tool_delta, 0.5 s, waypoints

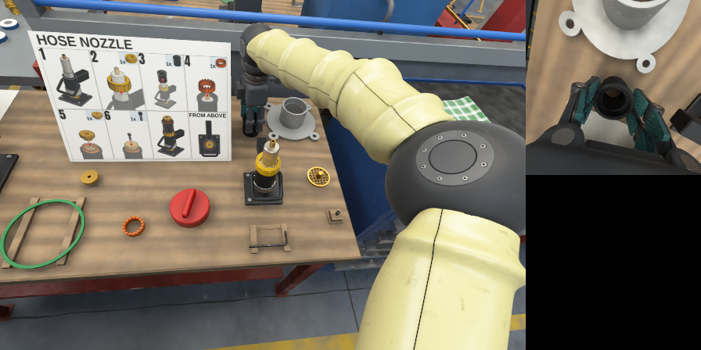R 29 547 548, 1 100 1, 25 0 -97, 55. Camera 599, 10 84 54, 99 -11 0

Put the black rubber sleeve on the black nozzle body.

R512508427499500474490
